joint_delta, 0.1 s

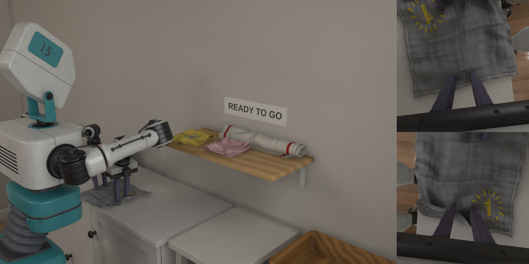R joints 101 11 -112 101 -83 60 -1, 390 36 57, 1 15 -99, 100 -4 0, 34. L joints 80 58 -90 117 -93 78 -34, 397 207 56, 0 -15 -99, -100 4 0, 34. Torso joints 305. Base. Camera -529 -1360 839, 68 68 -29, 71 -71 -1

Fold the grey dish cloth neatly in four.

R495498497497496497500500 L495499498497496496498500 B500500500
